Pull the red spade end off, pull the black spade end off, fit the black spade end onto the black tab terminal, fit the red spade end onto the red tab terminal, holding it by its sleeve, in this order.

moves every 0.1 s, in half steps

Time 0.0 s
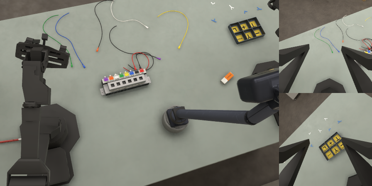C567 R672767452483581556585541467066 L465746384511570570599499485066

R499490504504500501500 L499490502502500501495
L505494504503506503500
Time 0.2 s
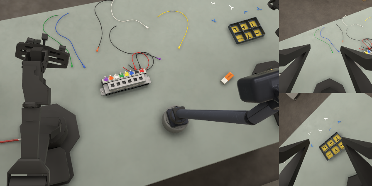C567 R672767452483581556585541467066 L465746384511570570599499485061

L513500504501514509495
L531510509499528516500
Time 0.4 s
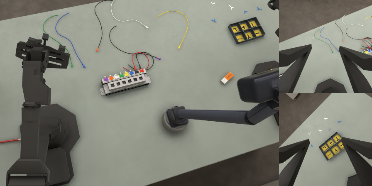C567 R672767452483581556585541467066 L466746384512570570598501482057

L550526513495542524495
L568538517492556533500
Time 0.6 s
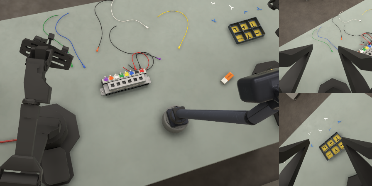C567 R672767452483581556585541467066 L470749385515573567595507471052

L580548519491570541495
L590548520495580544500
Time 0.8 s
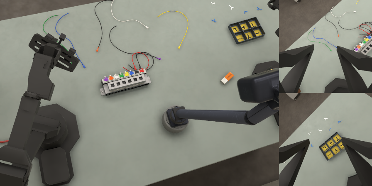C567 R672767452483581556585541467066 L476753386519577561586517452047

L597544526497586545495
L600544529499586544500
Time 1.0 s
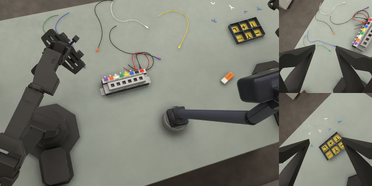C567 R672767452483581556585541467066 L483758388523581554570525433042

L601544531500588542495
L604542530501588538500
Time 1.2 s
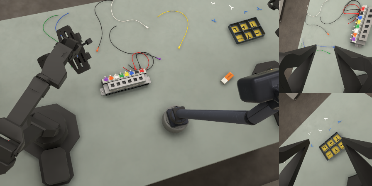C567 R672767452483581556585541467066 L491762390525584547547532418037

L604542528501588536496
L607542527502588534500
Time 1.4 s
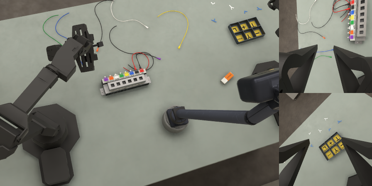C567 R672767452483581556585541467066 L499767392527588540522535409033

L607542527502590534495
L607544525501592532500
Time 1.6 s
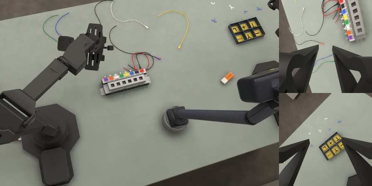C567 R672767452483581556585541467066 L505770393527590534502535406028

L606544524501592532495
L604544524499592529500
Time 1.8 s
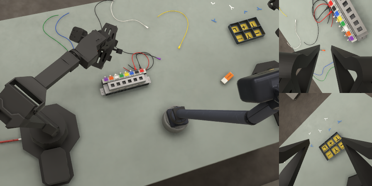C567 R672767452483581556585541467066 L512775395526593527474533409023

L600544521500594527495
L598546520501594525500
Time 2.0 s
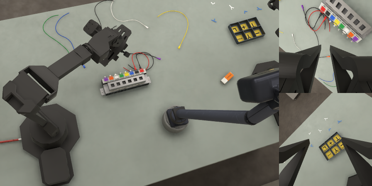C567 R672767452483581556585541467066 L520779396523595519449529419018

L596546521501592523500
L590542520502584520500
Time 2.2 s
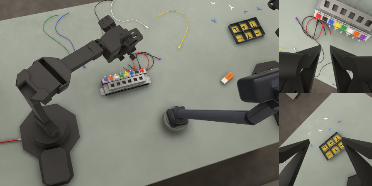C567 R672767452483581556585541467066 L528785398519597511423522440018

L583534515504572516500
L565522512503556511500
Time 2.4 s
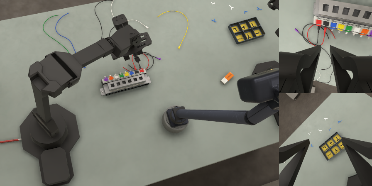C567 R672767452483581556585541467066 L534789398516598508412518456018

L549510511502538507500
L532500512503524503500
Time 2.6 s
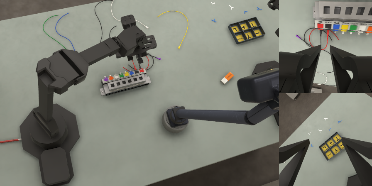C567 R672767452483581556585541467066 L537791399514599505407515465018

hold
hold
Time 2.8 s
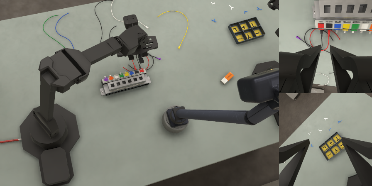C567 R672767452483581556585541467066 L537792399514599505406515468018

hold
L511488504
L509500499501500498500
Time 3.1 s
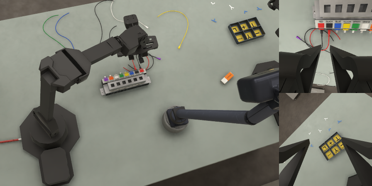C567 R672767452483581556585541467066 L537792399514599505406514468018

L507516492496498501500
L507532485491496501500
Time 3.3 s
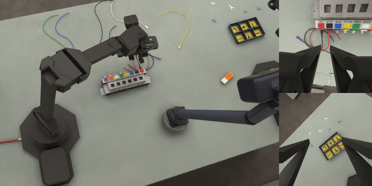C567 R672767452483581556585541467066 L538793399513599504406514468018

L507544479489494503500
L509544478489494503500
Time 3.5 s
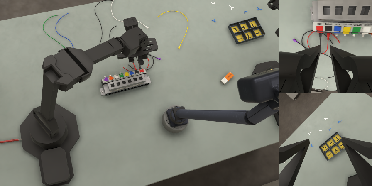C567 R672767452483581556585541467066 L538797398512599501407512466018

L508540480489494503500
L507528483
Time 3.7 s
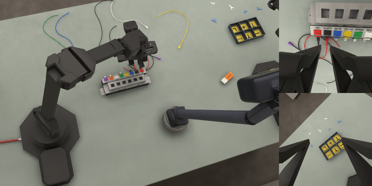C567 R672767452483581556585541467066 L538801396511599498407509464018

L506518487496498501500
L505508491498498499500
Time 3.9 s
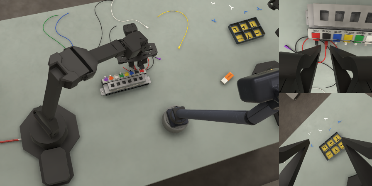C567 R672767452483581556585541467066 L538803396510599496407508463018

hold
hold
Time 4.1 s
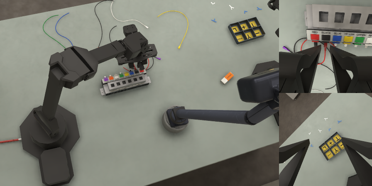C567 R672767452483581556585541467066 L538804395510599496408507462018

hold
L507494504500500500500
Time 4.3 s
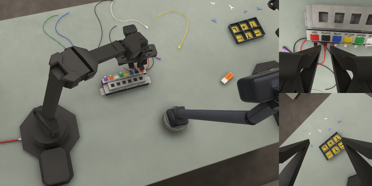C567 R672767452483581556585541467066 L538804395510599496408507462018

L508496509497500501500
L509496513496500501500
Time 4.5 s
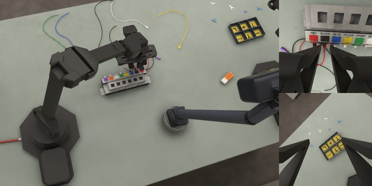C567 R672767452483581556585541467066 L538804395509599495408506462018

L510494516498500499500
hold
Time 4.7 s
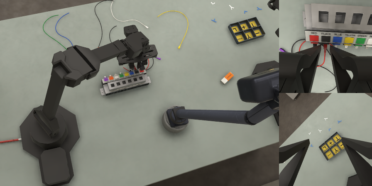C567 R672767452483581556585541467066 L538805395507599492407504463018

L506490514
hold
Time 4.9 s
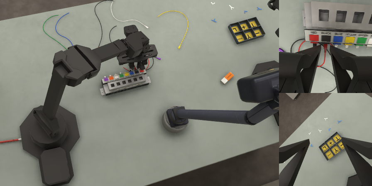C567 R672767452483581556585541467066 L538806395507599492407503462018

hold
L505486512503500497482
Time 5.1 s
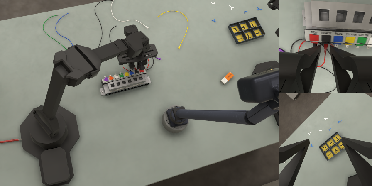C567 R672767452483581556585541467066 L538806395507599492407503462018

hold
hold
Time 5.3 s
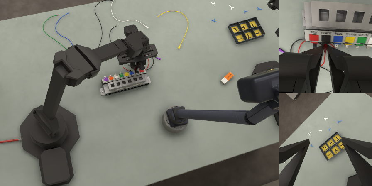C567 R672767452483581556585541467066 L538806395507599492407503462007

hold
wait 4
L477482554509478499500
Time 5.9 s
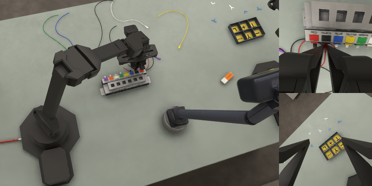C567 R672767452483581556585541467066 L538806395507599492407503462007

L455478591515464500500
L448476599519486500500
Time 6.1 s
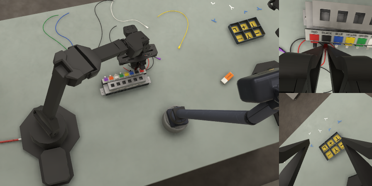C567 R672767452483581556585541467066 L538806395507599492409503458006

L446476599521516500500
L446476599519498500500
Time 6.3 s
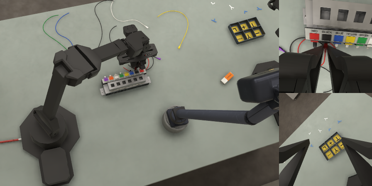C567 R672767451483581556585541467066 L538806396506600493407503463007

L451478585513462500500
L495484522503470497500
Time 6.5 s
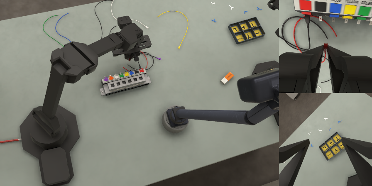C567 R672767452483581556585541467066 L530805406505600497410504456006

L537488474500506494500
L542490467500522494500
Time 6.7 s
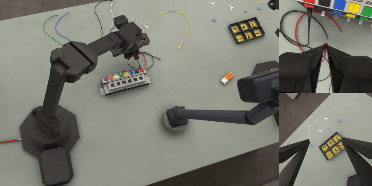C567 R672767452483581556585541467066 L531805405506600497412504452006

hold
L516490490501510496500
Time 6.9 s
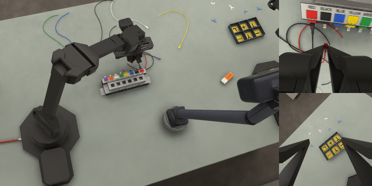C567 R672767452483581556585541467066 L534805402507600496409504458006

hold
hold
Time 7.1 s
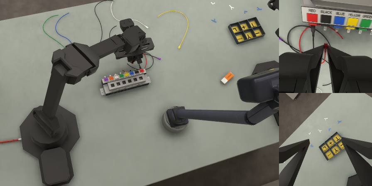C567 R672767452483581556585541467066 L535805402507600496409504459006

L491484501504500495500
L475482499506500494500
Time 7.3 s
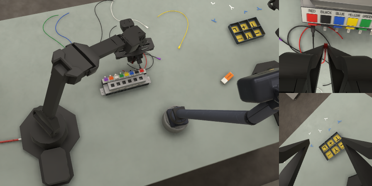C567 R672767452483581556585541467066 L534805402507600495409504460006

L449484495509500490500
L427486492512500489500
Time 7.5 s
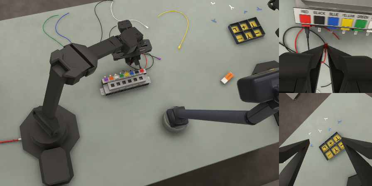C567 R672767452483581556585541467066 L533806401507600496408505460006

L416496487511502491500
L419504479
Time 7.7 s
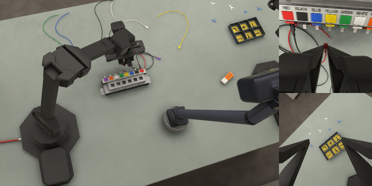C567 R672767451483581556585541467066 L527806400509600498408507461006

L437520474499502497500
L460530473492500504500
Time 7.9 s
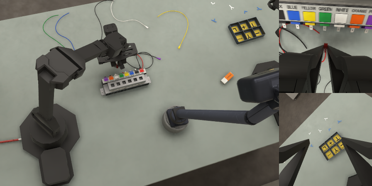C567 R672767451483581556585541467066 L519809397509600498408508462006

L484524483491500503500
L502516492
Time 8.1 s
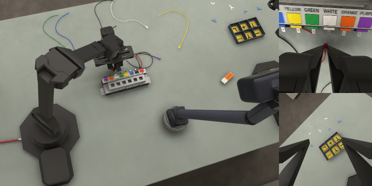C567 R672767452483581556585541467066 L517811395508600495408506461006

L509506499
L510498501501500498512
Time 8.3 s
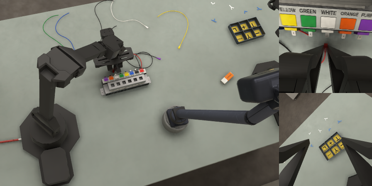C567 R672767452483581556585541467066 L516813394507600493408504461006

hold
hold
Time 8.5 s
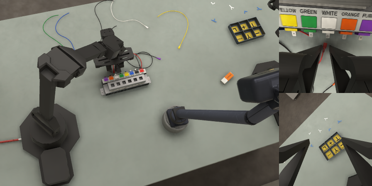C567 R672767451483581556585541467066 L517813394507600493408504461015

hold
hold
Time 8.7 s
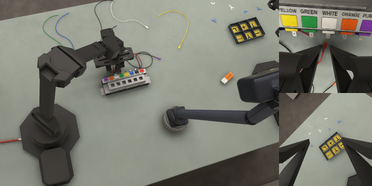C567 R672767451483581556585541467066 L517813394507600493408504461018

hold
hold
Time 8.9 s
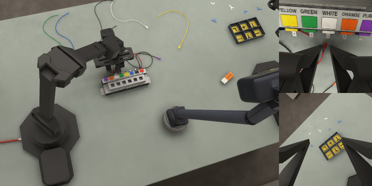C567 R672767451483581556585541467066 L517813394507600493408504461018

hold
hold
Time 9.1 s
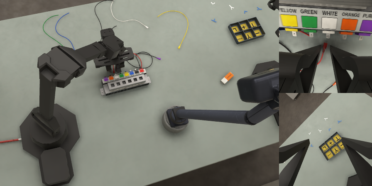C567 R672767451483581556585541467066 L517813394507600493408504461018

L507472513505500497500
L504448520508500494500
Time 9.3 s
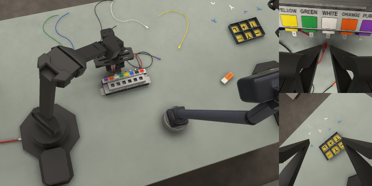C567 R672767451483581556585541467066 L517813394507599493408504461018

L506424527
L515408532
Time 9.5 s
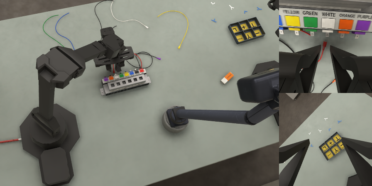C567 R672767451483581556585541467066 L517811394507599493408504461018

L547422531509500490500
L584444526510500488500
